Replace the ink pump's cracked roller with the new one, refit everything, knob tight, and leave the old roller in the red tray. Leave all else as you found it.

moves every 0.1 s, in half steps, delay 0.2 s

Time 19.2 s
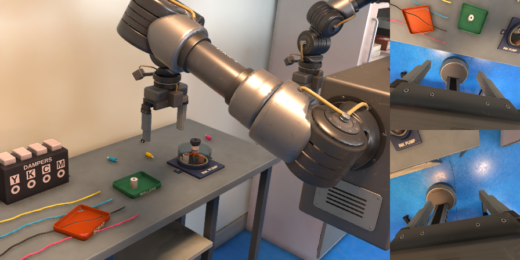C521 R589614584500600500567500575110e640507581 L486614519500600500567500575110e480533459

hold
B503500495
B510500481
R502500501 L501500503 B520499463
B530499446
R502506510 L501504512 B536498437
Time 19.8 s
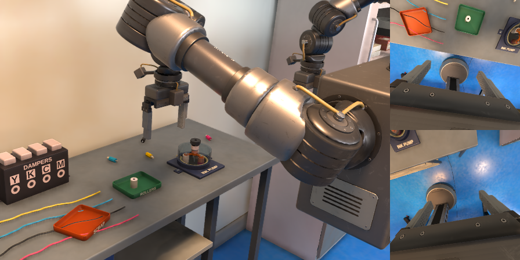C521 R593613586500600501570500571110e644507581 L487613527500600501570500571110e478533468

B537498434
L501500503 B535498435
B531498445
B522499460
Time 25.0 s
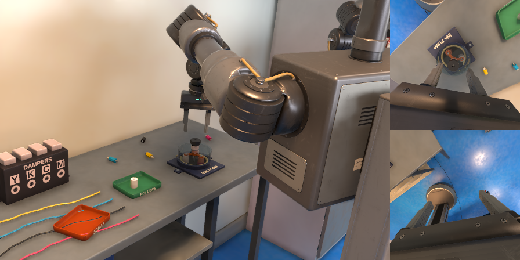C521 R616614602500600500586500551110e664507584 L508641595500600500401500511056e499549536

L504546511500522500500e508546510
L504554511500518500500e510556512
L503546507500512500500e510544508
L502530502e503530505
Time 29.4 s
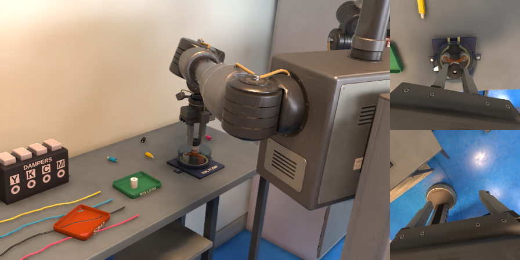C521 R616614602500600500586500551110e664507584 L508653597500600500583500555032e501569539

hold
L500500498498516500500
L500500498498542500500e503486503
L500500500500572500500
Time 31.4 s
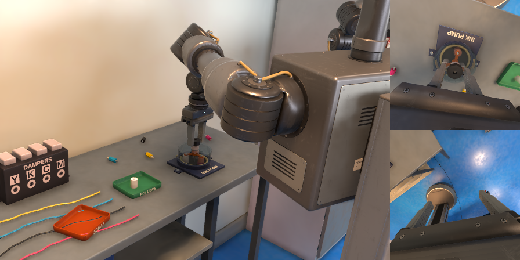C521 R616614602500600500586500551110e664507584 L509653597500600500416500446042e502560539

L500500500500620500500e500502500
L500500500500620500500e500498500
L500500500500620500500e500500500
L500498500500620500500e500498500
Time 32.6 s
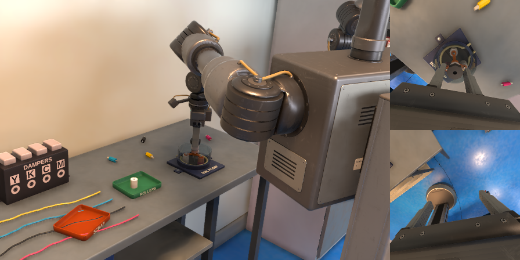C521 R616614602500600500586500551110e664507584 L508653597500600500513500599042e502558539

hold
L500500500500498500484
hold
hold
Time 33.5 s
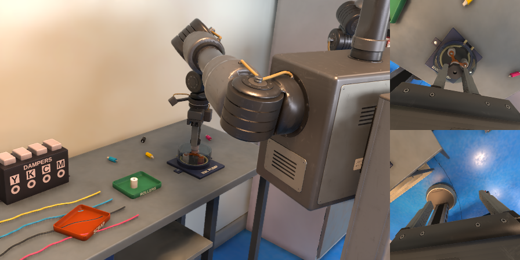C521 R616614602500600500586500551110e664507584 L508653597500600500520500598032e502558538

L500500500500428500500
L500500500500402500500
L500500500500386500500
L500500500500380500500
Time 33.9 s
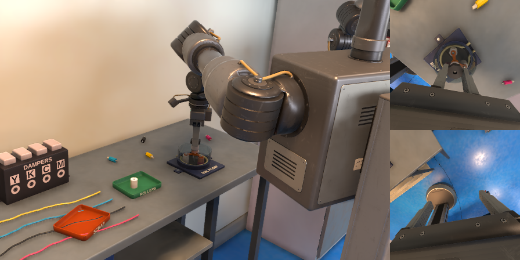C521 R616614602500600500586500551110e664507584 L508653597500600500486500599032e501560539

L500500500500378500500
L500500500500380500500
L500500500500380500500e502512500
L500500500500380500500e502504500
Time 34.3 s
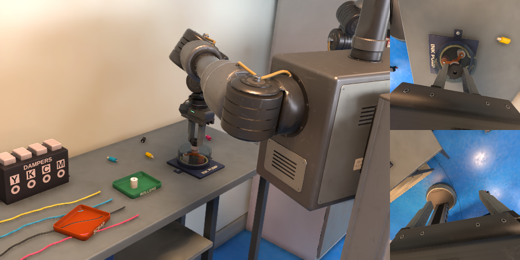C521 R616614602500600500586500551110e664507584 L508653597500600500418500557032e501566539

L500500500500380500500e502500500
L500500500500380500500e500500502
L500500500500378500500e500500502
L500500500500380500500e500500502
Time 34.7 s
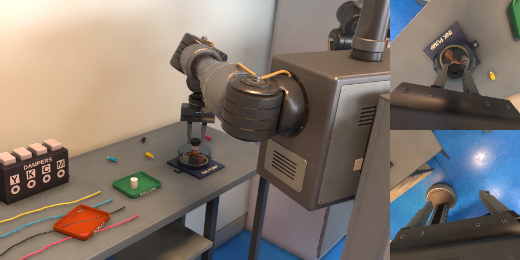C521 R616614602500600500586500551110e664507584 L509653597500600500402500478032e501566539

L500500500500380500500e500500502
L500500500500378500500e500496500
L500500500500378500500
L500500500500380500500e500500498
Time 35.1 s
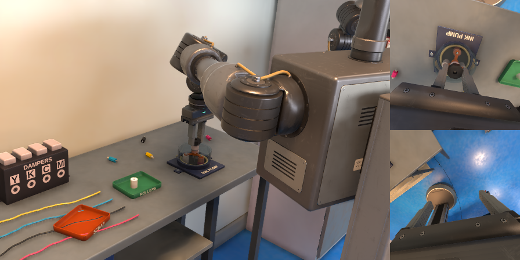C521 R616614602500600500586500551110e664507584 L509653597500600500451500413032e501566539

L500500500500380500500
L500500500500378500500e498496502
L500500500500378500500e498496500
L498500500500380500500e496496501
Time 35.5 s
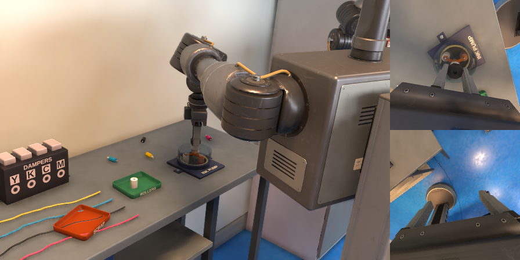C521 R616614602500600500586500551110e664507584 L509653597500600500541500409032e501567539

L498500500500378500500e498500498
L500500500500378500500e500500498
L500500500500378500500e500502500
L500500500500378500500e500502498
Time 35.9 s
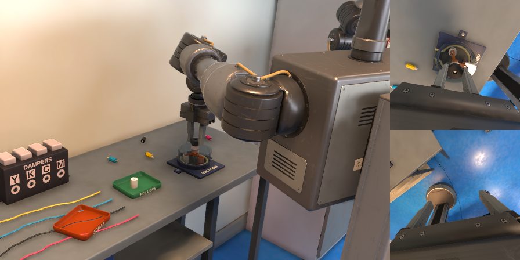C521 R616614602500600500586500551110e664507584 L509653597500600500591500459032e501566539

L500500498500390500500e502500500
Re500500500 L500500498500408500500
L500500498500436500500e500504502
Re504508493 L500500498500468500500
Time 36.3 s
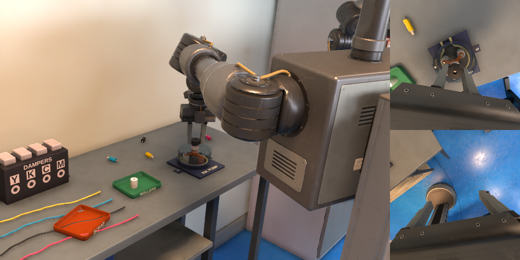C521 R616614602500600500586500551110e664506585 L508653597500600500593500536032e501566539

hold
hold
hold
L500500500500502500510
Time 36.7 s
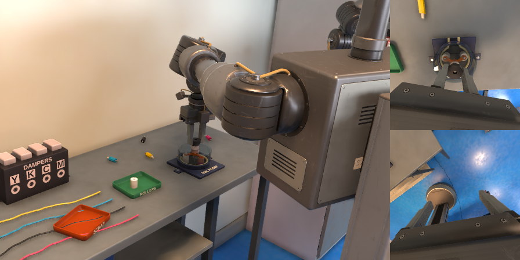C521 R616614602500600500586500551110e664507584 L508653597500600500583500555032e500568538

hold
hold
hold
L500500500500504500500
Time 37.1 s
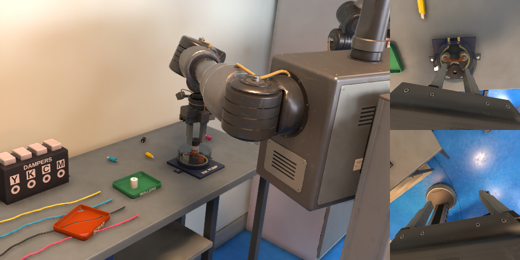C521 R616614602500600500586500551110e664507584 L508653597500600500584500555042e501568539

L500500500500526500500
L500500498500556500500e500482498
Re500500500 L500498498500588500500
L500498500500608500500
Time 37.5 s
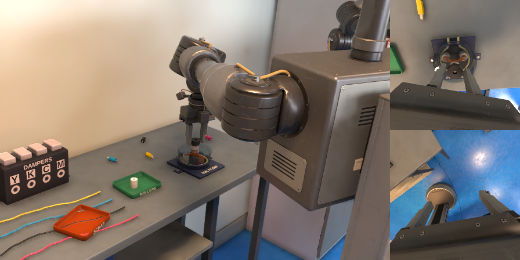C521 R616614602500600500586500551110e664507584 L509653597500600500589500545042e501566539

L500502500500618500500
L500498500500620500500
L498500498500622500500
L498500500500622500500e502488500
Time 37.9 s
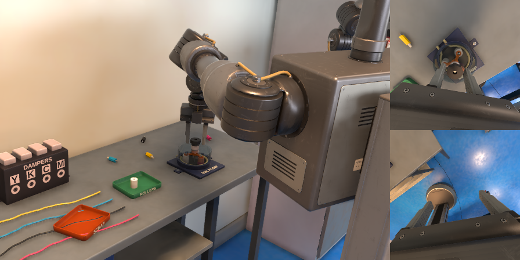C521 R616614602500600500586500551110e664507584 L509653597500600500596500473042e501562539

L498498500500620500500e502494500
L500500500500620500500e498500502
L500500500500620500500e498500502
L500502500500620500500e500502502
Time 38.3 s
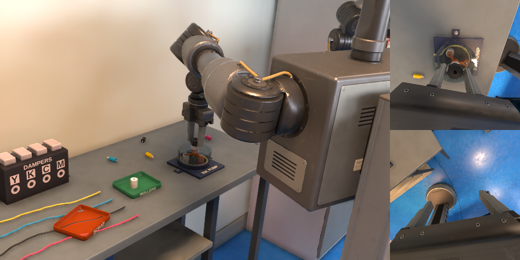C521 R616614602500600500586500551110e664507584 L508653597500600500544500410042e502560539

L500500500500620500500e498500502
L500498500500620500500e498498502
L500500500500622500500e498500502
L500498500500620500500e498500502
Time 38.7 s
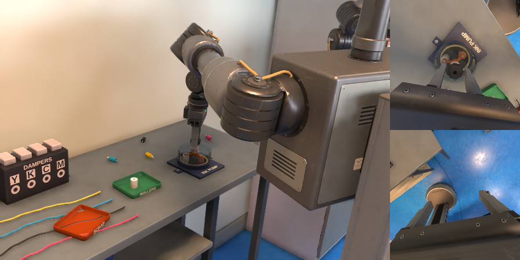C521 R616614602500600500586500551110e664507584 L509653597500600500464500407042e502560539

L500500500500620500500e498504502
L500500500500620500500e496500501
L500500500500620500500e496496501
L500500500500622500500e496496501
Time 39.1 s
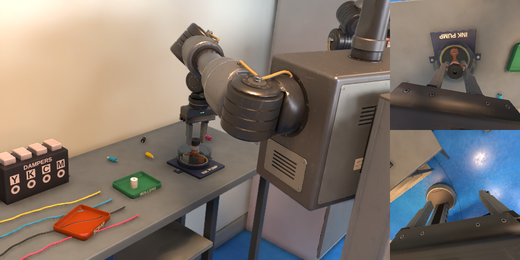C521 R616614602500600500586500551110e664507584 L509653597500600500407500464042e502561539

L500498500500620500500e500498500
L500500500500622500500e500498500
L500500500500622500500e500498500
L500500498500620500500e498498500
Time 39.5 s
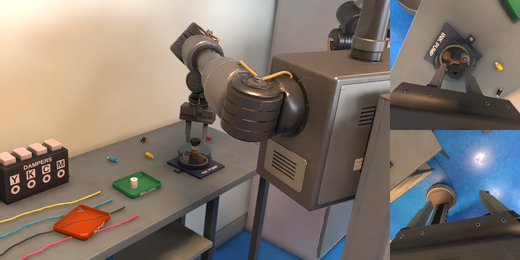C521 R616614602500600500586500551110e664507584 L509653597500600500411500545042e502560539

L500500498500620500500e498498500
L500500500500618500500
L498500500500604500500
L500498500500582500500
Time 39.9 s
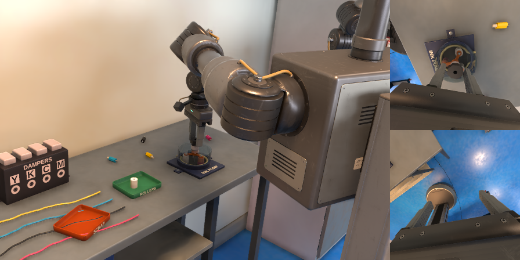C521 R616614602500600500586500551110e664507584 L509653597500600500473500596042e502559539

L500498500500546500500
L500500500
hold
L500500498498500500484
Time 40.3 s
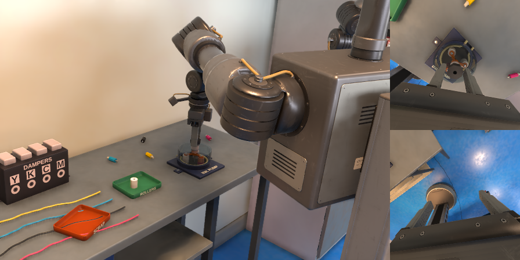C521 R616614602500600500586500551110e664507584 L509653597500600500521500598042e502556538

hold
L500500500500500500500
hold
hold
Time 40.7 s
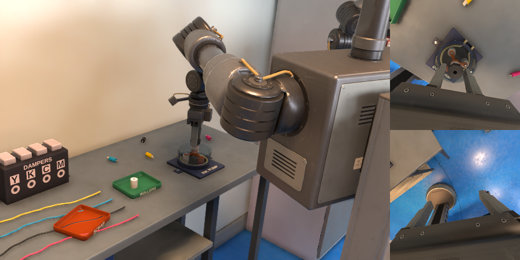C521 R616614602500600500586500551110e664507584 L509653597500600500521500598034e503556539

hold
L498500500500494500493
L498500500500472500504
L498500500500444500500
L500500500500412500500
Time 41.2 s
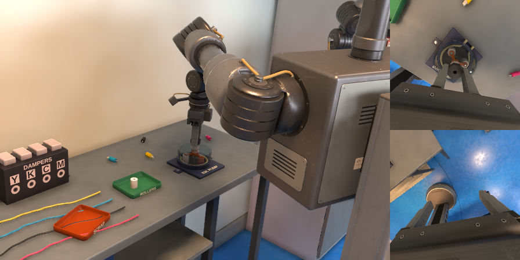C521 R616614602500600500586500551110e664507584 L509653597500600500518500598032e503557539

L500500500500392500500
L500500500500382500500
L500500500500380500500
L498500500500380500500
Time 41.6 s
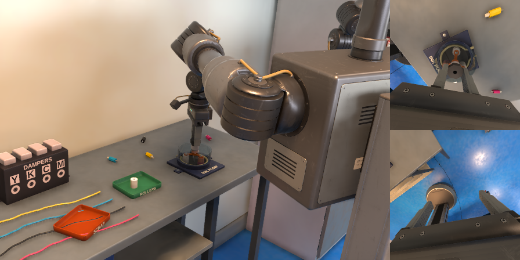C521 R616614602500600500586500551110e664507584 L509653597500600500457500590032e502561539

L498500500500380500500
L498500498500378500500e498514498
Re500502498 L500500498500380500500
L500500498500380500500e498500498
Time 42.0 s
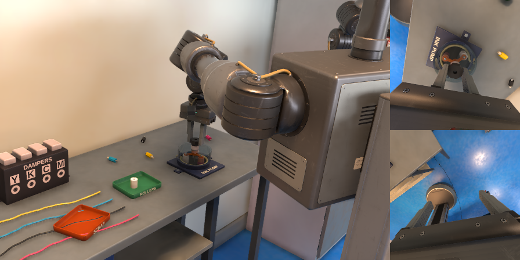C521 R616614602500600500586500551110e664507584 L509653597500600500404500529032e501566539

L500500498500380500500e500496498
Re500500498 L500500498500380500500e504494501
L500500498500380500500e500498502
Re503504495 L500500498500380500500e502500500
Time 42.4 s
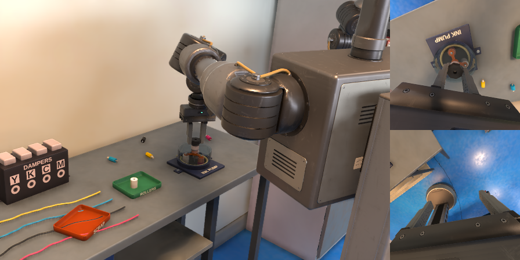C521 R616614602500600500586500551110e664506584 L508653597500600500414500449032e501566539

L500500498500380500500e500498498
Re501506494 L500500498500378500500e502502500
L500500500498378500500e505498503
L500500500500380500500
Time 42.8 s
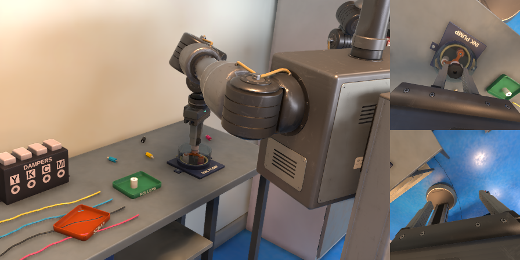C521 R616614602500600500586500551110e664506584 L508653597500600500480500402032e501566539

L500500500500380500500e502500498
L500500500500380500500e502496500
L500500500500380500500e502494498
L500500500500380500500e502500500
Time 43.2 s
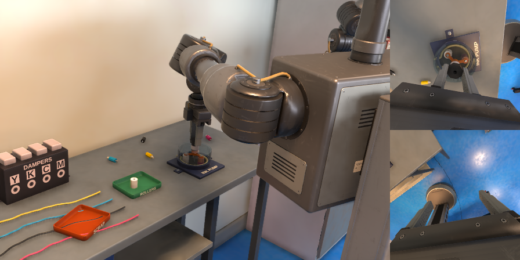C521 R616614602500600500586500551110e664507584 L508652597500600500559500420032e501566539

L500500500500378500500e500500502
L500500500500380500500e502502500
L500500500500382500500e502502500
L500500500500398500500
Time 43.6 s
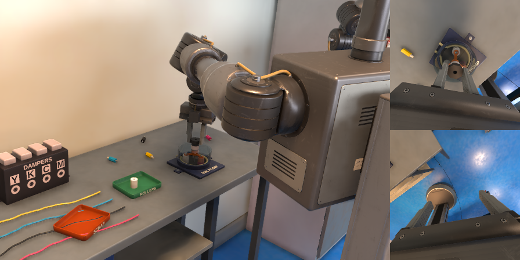C521 R616614602500600500586500551110e664507584 L508652597500600500599500490032e501566539

L500500500500418500500
L500500500500452500500
hold
hold
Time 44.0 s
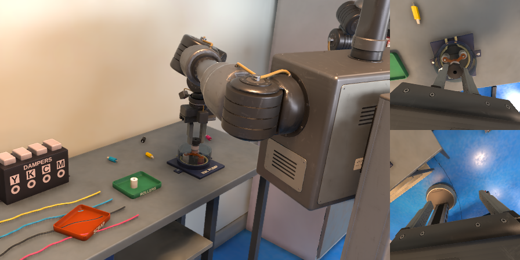C521 R616614602500600500586500551110e664507584 L509652597500600500585500552032e501568539

hold
L500500500500500500510
L500500500500506500500
L500500500500528500500
L500500500500556500500
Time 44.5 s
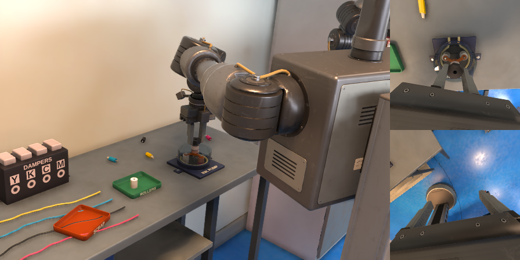C521 R616614602500600500586500551110e664507584 L509652597500600500584500555035e501568539

L500500500500588500500e498478502
L500500500500608500500
L498500500500618500500
L500498500500620500500
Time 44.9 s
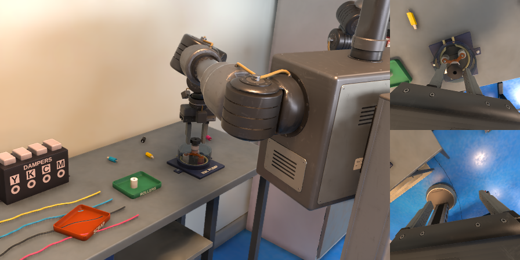C521 R616614602500600500586500551110e664507584 L509653597500600500599500514042e501564539

L498500500500620500500
L500500500500620500500e500486500
L500500498500622500500e502494498
L500498500500620500500e498500500
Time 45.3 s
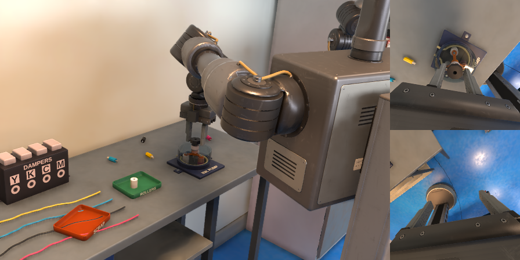C521 R616614602500600500586500551110e664507584 L508653597500600500577500436042e502560539

L498500500500622500500e498502500
L498500500500620500500
L500498500500620500500e500496500
L500500498500620500500e498502500
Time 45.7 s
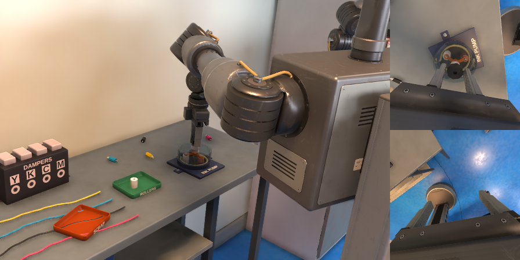C521 R616614602500600500586500551110e664507584 L508653597500600500504500400042e501560538

L500500500500620500500e500504500
L500500500500620500500e500504500
L500500500500622500500
L500500498500622500500e498498500
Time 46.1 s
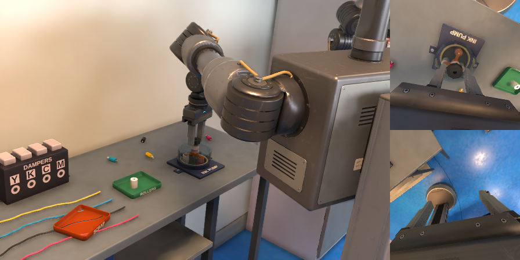C521 R616614602500600500586500551110e664507584 L508652597500600500429500429042e502560539

L500498500500622500500e502498500
L500500500500620500500e500506500
L500500500500622500500e500504500
L500500500500620500500e500500500
